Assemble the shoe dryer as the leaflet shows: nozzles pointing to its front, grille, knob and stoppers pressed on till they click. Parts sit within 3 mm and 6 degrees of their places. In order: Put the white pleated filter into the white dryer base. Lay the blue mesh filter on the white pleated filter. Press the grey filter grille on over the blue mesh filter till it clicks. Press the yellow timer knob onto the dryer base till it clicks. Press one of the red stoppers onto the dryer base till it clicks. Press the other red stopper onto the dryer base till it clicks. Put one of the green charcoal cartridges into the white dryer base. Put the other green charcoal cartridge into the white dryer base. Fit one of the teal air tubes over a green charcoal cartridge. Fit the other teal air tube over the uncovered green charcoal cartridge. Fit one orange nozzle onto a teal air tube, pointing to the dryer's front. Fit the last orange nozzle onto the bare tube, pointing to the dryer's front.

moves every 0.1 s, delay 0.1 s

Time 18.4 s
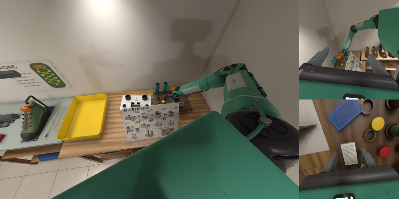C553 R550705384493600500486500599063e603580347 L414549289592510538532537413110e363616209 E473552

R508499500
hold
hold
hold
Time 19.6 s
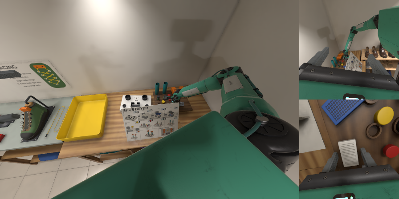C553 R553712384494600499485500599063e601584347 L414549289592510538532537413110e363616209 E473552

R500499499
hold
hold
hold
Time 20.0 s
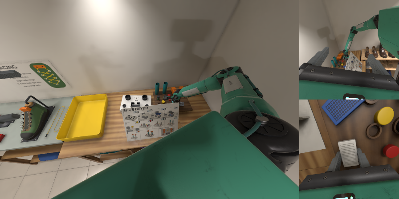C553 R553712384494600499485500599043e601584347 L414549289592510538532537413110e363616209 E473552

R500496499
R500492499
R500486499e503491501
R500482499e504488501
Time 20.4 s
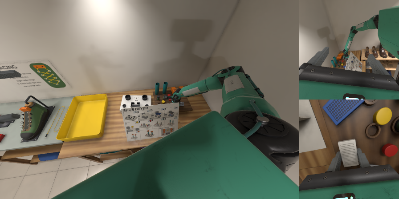C553 R553710384494600499485500599043e602583347 L414549289592510538532537413110e363616209 E473552

R500483499
R500488499
R500494499
hold
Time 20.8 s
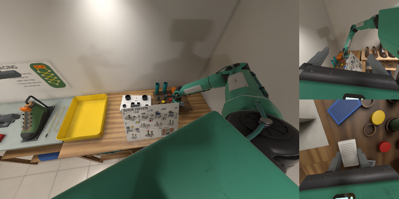C553 R553704384494600499485500599043e604578346 L414549289592510538532537413110e363616209 E473552

hold
R494492499
R485484499500501501500
R473478499
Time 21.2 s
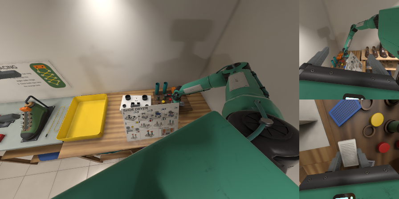C553 R551702384494600499485500599043e604578346 L414549289592510538532537413110e363616209 E473552

R462475499500502502500
R454476499499502503500
R451479499499502502500
R450482499500502502500e474497514
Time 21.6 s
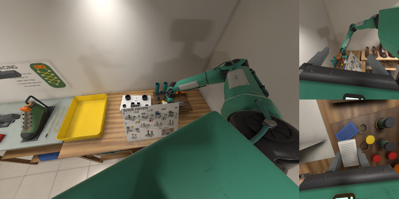C553 R534692383490600498488500599043e601575349 L414549289592510538532537413110e363616210 E473552

R450484499500502503500e472497514
R450486499500503503500
R449487499500503502500
R449489499500502502500
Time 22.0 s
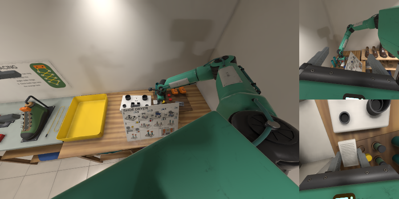C553 R512686383487599499492500600043e590574354 L414550289592510538532537413110e363616209 E473552

R449491499500502503500
R449493499500502503500
R449494499500502502500e460505508
R448496498500502502500e456505507
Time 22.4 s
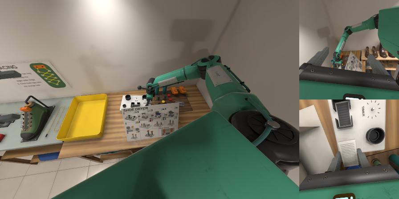C553 R487682382484599499495500600043e571577359 L414550289592510538532537413110e363616209 E473552

R449497499500502503500
R455501499500502502500
R463505499500502502500
R475506499
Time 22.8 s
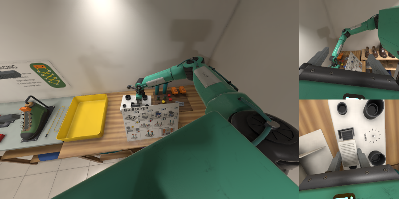C553 R467683382481598499498501600043e555580360 L414550289592510538532537413110e364616209 E473552

R487505499
R496503499
R500500500501500500500
hold
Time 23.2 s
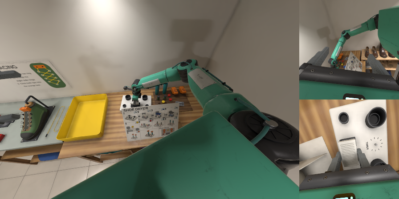C553 R463685382481598500499500600043e551582359 L414550289592510538532537413110e364616209 E473552

hold
hold
hold
hold
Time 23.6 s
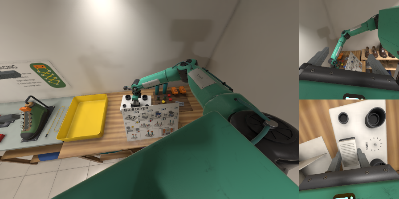C553 R463685382481598500499500600043e551582359 L414550289592510538532537413110e364616209 E473552

R502500500
hold
R502499499
hold
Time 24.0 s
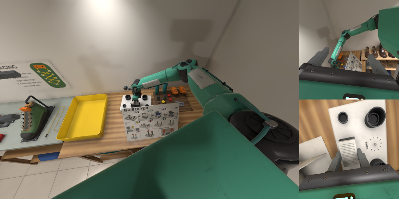C553 R464685382481598500499500600043e551582359 L414550289592510538532537413110e364616209 E473552

hold
R501504499
R501509498500499500500
R501511498
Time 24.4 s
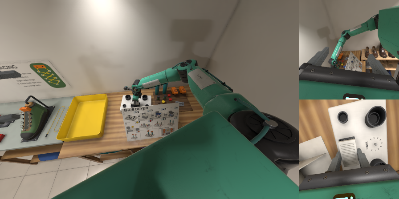C553 R464687382481598500498500600043e550583359 L414550289592510538532537413110e364616209 E473552

R501510498501499499500
R501509498
R501506498
R502504499500500498500
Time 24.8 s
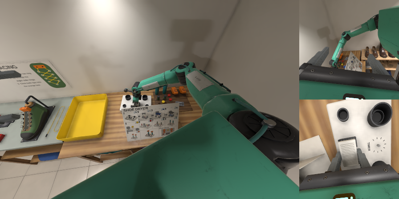C553 R464691381482598500497499600043e549586358 L414550289592510538532537413110e364616209 E473552

R503503500500500495500
R502504499500500493500
R501505499500500493500
R501510499500500495500
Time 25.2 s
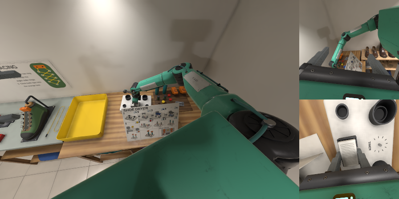C553 R464694381491600500497499600043e544587358 L414550289592510538532537413110e364616209 E473552

R501515499500500497500
R502516499
R501512499
R501505499
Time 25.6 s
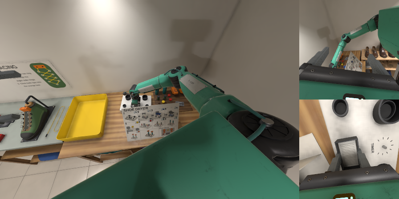C553 R464699381493600500497500600043e540590356 L414550289592510538532537413110e364616209 E473552

hold
hold
R502500500500500500514
hold
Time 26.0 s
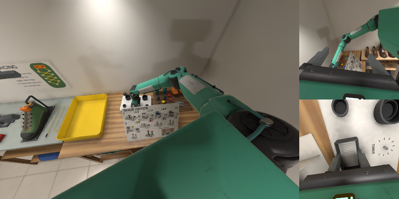C553 R464700381493600500497500600045e540591356 L414550289592510538532537413110e364616209 E473552

R501499499
hold
hold
hold
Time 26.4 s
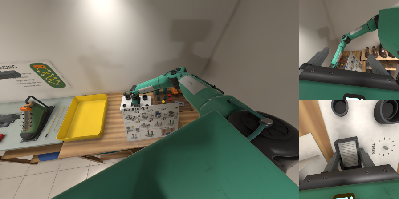C553 R464700381493600500497500600057e540591355 L414550289592510538532537413110e364616209 E473552

R501489499
R503479499500500500506
R509473500500502500500
R517472499500505500500
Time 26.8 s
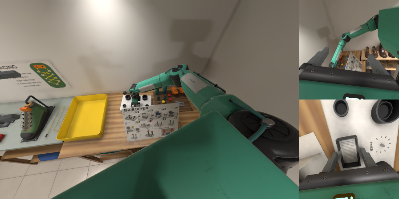C553 R466693381494600500498499600063e544586358 L414550289592510538532537413110e364616209 E473552

R528479498500511501500e528480507
R536488498500516502500
R541494498500518501500
R541498498500518501500
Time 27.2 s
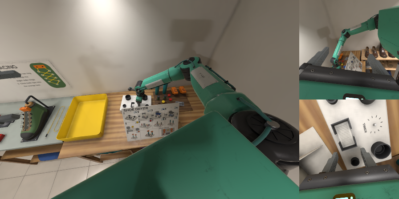C553 R480687381492600502519499598063e558578360 L414549289592510538532537413110e363616209 E473552

R542501497500519501500
R542503497500519501500
R541505498500519501500
R540507498501518502500
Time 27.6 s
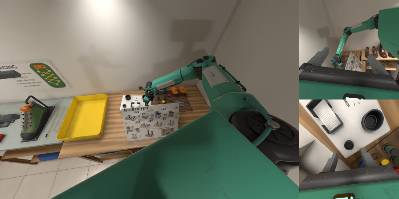C553 R497688381491599505547500588063e574577358 L414549289592510538532537413110e363616209 E473552

R540510498501518501500
R540512498501518501500e524502492
R539515499501519501500e521503492
R536517499501518501500
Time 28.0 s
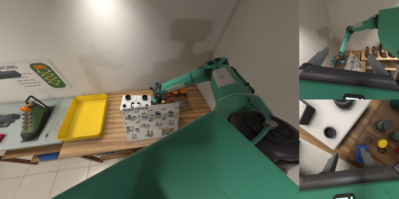C553 R514694381491599509570500572063e586578355 L414550289592510538532537413110e363616209 E473552

R531520499501515501500
R525522499501512500500
R515519500500507500500
R508513500
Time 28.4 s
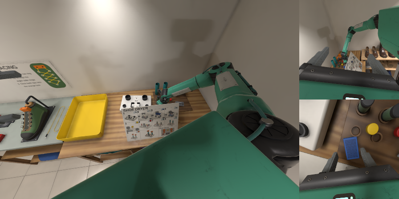C553 R525703381492599511581500558063e591583352 L414550289592510538532537413110e363616209 E473552

R503506499
R501501499
hold
hold
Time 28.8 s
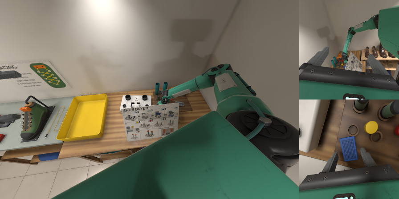C553 R526705381492599511581500558063e591584352 L414550289592510538532537413110e363616209 E473552

hold
hold
R499499499
hold
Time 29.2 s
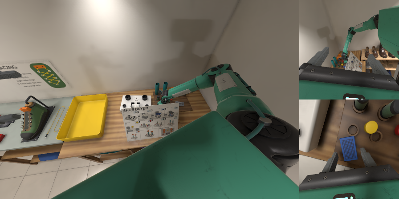C553 R525705381492599511581500558063e591584352 L414550289592510538532537413110e363616209 E473552

hold
hold
R500507500501500500500
R499514501
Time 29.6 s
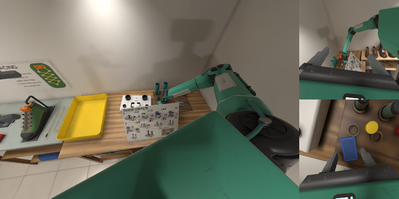C553 R525706381492599511581500558063e591584352 L414550289592510538532537413110e363616209 E473552

R499514501
R499510501
R500506500
hold
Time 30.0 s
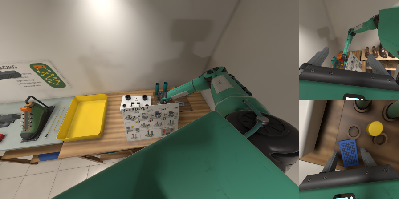C553 R525712382492599512581500558063e587588352 L414550289592510538532537413110e363616209 E473552

hold
R500498499500499500478
hold
hold
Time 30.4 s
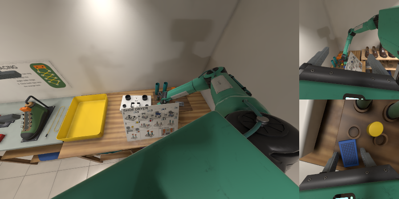C553 R525712382492599511581500559043e587588352 L414550289592510538532537413110e363616209 E473552

hold
hold
R501496499501500500497
R501492499
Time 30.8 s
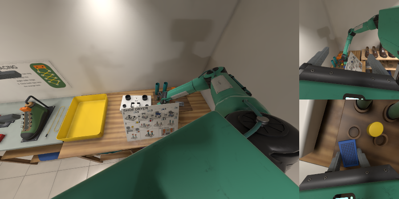C553 R525711382492599512581500559043e588588352 L414550289592510538532537413110e363616209 E473552

R500487499e502492502
R500483499e502489503
R500484499
R500488499
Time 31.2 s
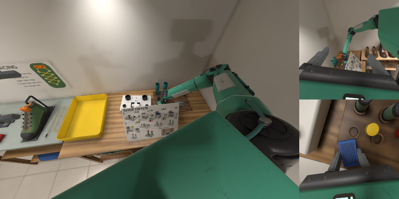C553 R525705382492599512581499559043e590583352 L414550289592510538532537413110e363616209 E473552

R500493499
R500497499
hold
hold
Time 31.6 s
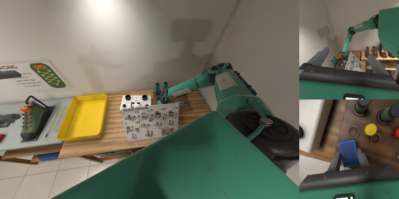C553 R525704382492599512581499559043e591582352 L414550289592510538532537413110e363616209 E473552

R496492499500498500500
R490484500500495500500
R480478500501490501500
R472476500501485502500
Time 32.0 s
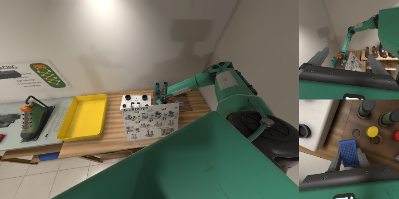C553 R522699382491599512578499563043e591581353 L414550289592510538532537413110e363616209 E473552

R467477500501482502500
R464480501502481501500e481491509
R463483500502481502500e476493510
R462486500501482502500
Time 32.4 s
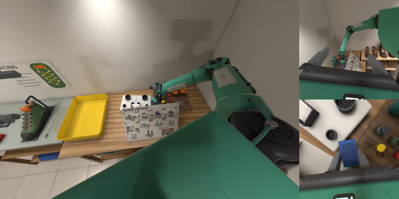C553 R505689382485598511555500584043e583576356 L414550289592510538532537413110e363616209 E473552

R461488500501482502500
R461490500501482502500
R461492500501481503500
R460494500501481503500
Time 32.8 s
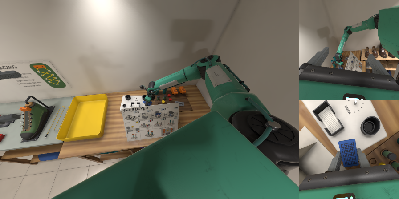C553 R488685382479598507529500596043e572576359 L414550289592510538532537413110e363616209 E473552

R460496499501482502500
R461498499500483502500
R464502499500485502500
R469505500501488502500
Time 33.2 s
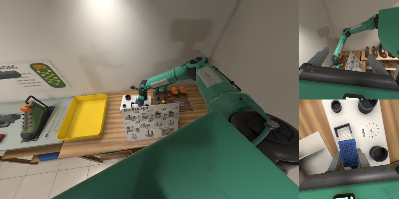C553 R473685382476597501506500600043e563579360 L414550289592510538532537413110e364616209 E473552

R478507500500493501500
R488507499500498501500
R495504499
hold
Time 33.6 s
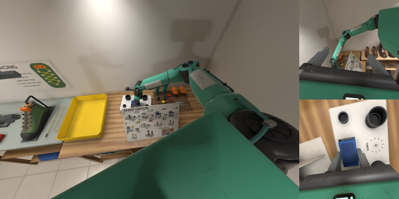C553 R464688382474597499497500600043e553584359 L414550289592510538532537413110e364616209 E473552

hold
hold
hold
hold
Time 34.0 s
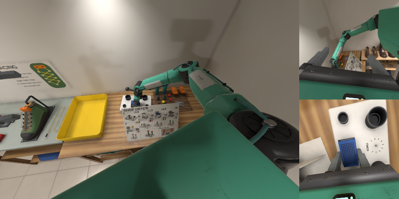C553 R464688382474597500498500600043e553584359 L414550289592510538532537413110e364616209 E473552

hold
R502499500
hold
hold
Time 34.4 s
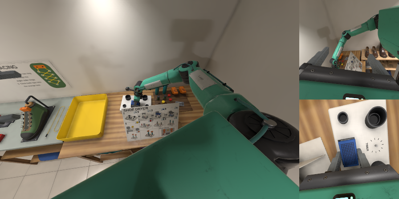C553 R464688382474597500498500600043e553584359 L414550289592510538532537413110e364616209 E473552

hold
R500502497e492500501
R499506495501499499500e493502499
R500507496e492505499
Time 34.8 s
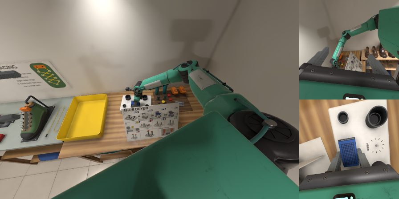C553 R464689382474597500498500600043e553583359 L414550289592510538532537413110e363616209 E473552

R501506498
R502504500500500498500
R503503500500500495500
R502503499500500493500
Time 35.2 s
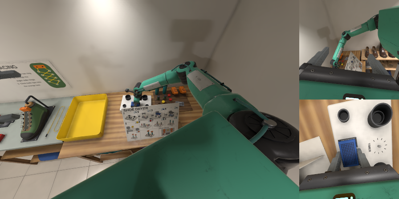C553 R464692381477597500497499600043e550585359 L414549289592510538532537413110e363616209 E473552

R501504498500500493500
R501507499500500495500
R501509499500500497500
R501509499
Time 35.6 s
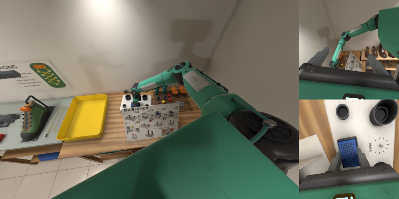C553 R464695381486599500497499600043e544586358 L414550289592510538532537413110e364616209 E473552

R501506499
R501502499500500500500
hold
hold
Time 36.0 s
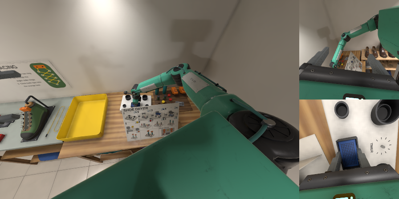C553 R464697381487599500497499600043e543587357 L414549289592510538532537413110e363616209 E473552

hold
R501501499500500500514
hold
hold
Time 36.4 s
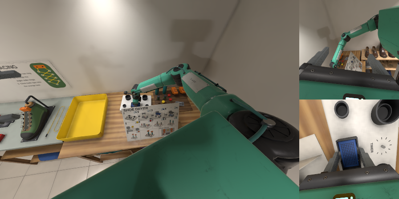C553 R464697381487599500497499600057e543587357 L414550289592510538532537413110e364616209 E473552

hold
hold
hold
hold
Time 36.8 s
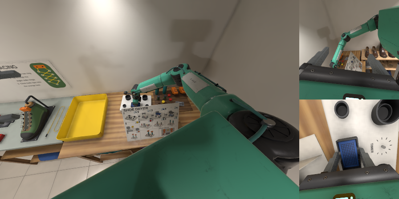C553 R464697381487599500497499600057e543587357 L414549289592510538532537413110e363616209 E473552

R502489500
R506479500500500500476
R520477502500501501500
R536481503
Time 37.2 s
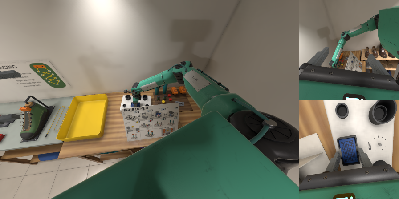C553 R466692381486599500497499600040e546584358 L414550289592510538532537413110e364616209 E473552

R548485505500501502500
R553490506500501502500
R555494506500501502500
R554496506500502502500e543491494
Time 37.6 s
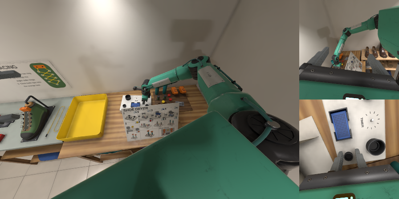C553 R486686384484599501499499600033e564578360 L414549289592510538532537413110e363616209 E473552

R554497506500502502500
R554498506500501502500
R554500505500501502500
R555500506500502502500
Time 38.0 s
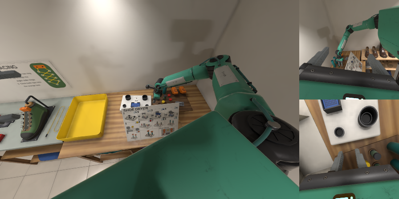C553 R509686388480598501501499600033e585574356 L414550289592510538532537413110e363616209 E473552

R555501506500502502500
R554502506500502502500e533498483
R554504506500501502500e528498484
R554505506500501502500
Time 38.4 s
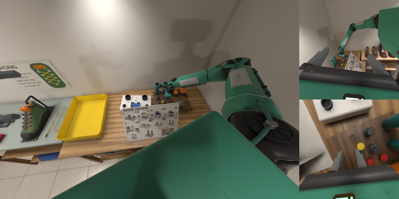C553 R536687392477597501504500600033e605573347 L414550289592510538532537413110e363616209 E473552

R553506506500502502500
R554508505500502502500
R553510506501501502500
R551513506501501502500
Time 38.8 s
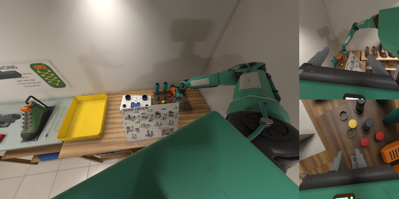C553 R559692395473596502506500600033e615575340 L414550289592510538532537413110e363616209 E473552

R545517505501502502500
R537519504
R523516502
R512511500
